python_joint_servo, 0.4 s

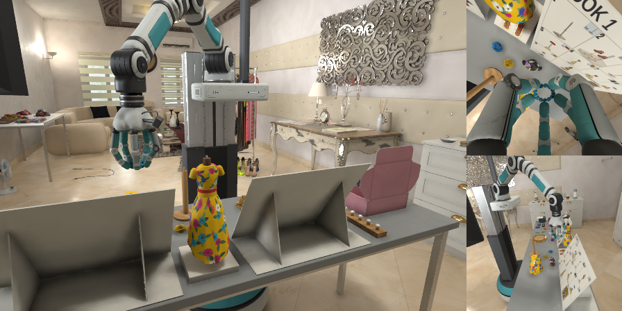R joints 39 55 77 0 48 72, 556 -409 296, 0 0 -100, -37 -93 0, 34, tips 0 -24 147, 23 -8 146, 15 20 147, -15 20 147, -24 -8 147. Torso joints 878. Base. Camera 1306 -432 493, -90 37 -24, 38 93 1
arm.servo_j([0.689, 0.964, 1.337, -0.003, 0.834, 1.263])
arm.gripper.move(0.034)
arm.move_thumb(0.000, -0.024, 0.147)
arm.move_index(0.023, -0.008, 0.146)
arm.move_middle(0.015, 0.020, 0.147)
arm.move_ring(-0.015, 0.020, 0.147)
arm.move_little(-0.024, -0.008, 0.147)
torso.move(0.878)
base.move(0.000, 0.000, 0.000)

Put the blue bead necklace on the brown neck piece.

arm.servo_j([0.548, 0.879, 1.377, 0.000, 0.882, 1.104])
arm.gripper.move(0.019)
arm.move_thumb(0.000, -0.020, 0.145)
arm.move_index(0.020, -0.007, 0.145)
arm.move_middle(0.012, 0.017, 0.145)
arm.move_ring(-0.011, 0.015, 0.144)
arm.move_little(-0.020, -0.006, 0.145)
